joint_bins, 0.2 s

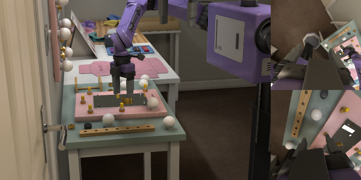R joints 115 41 53 106 -54 -79 53, 483 -179 126, -1 -1 -100, 43 -90 0, 65. L joints 154 40 59 99 94 123 -146, 420 180 454, 0 0 -100, 46 -89 0, 94. Torso joints 765. Base. Camera 967 1364 662, -31 -90 -31, -94 33 -2

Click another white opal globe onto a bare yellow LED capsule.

111 110 132 94 131 131 114 177 128 128 128 128 128 128 128 255 128 128 128 128
